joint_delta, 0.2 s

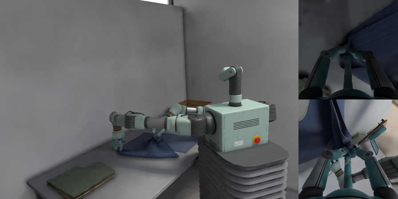R joints 77 -15 -76 72 -97 64 113, 369 355 917, -31 76 -58, -44 42 79, 1, tips 0 -8 146, 5 7 145, -9 4 145. L joints 94 60 -108 51 -107 94 -91, 521 594 798, 1 0 -100, 60 -80 1, 9, tips 0 9 148, 12 -8 148, -11 -8 148. Torso joints 252. Base. Camera -935 691 1492, 95 -22 -24, -25 -96 -8

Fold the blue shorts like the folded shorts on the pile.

R500499500498500500499541t500531476i466477463m536481465 L496500500505501498505491t500485492i482511489m517511489 B500500500
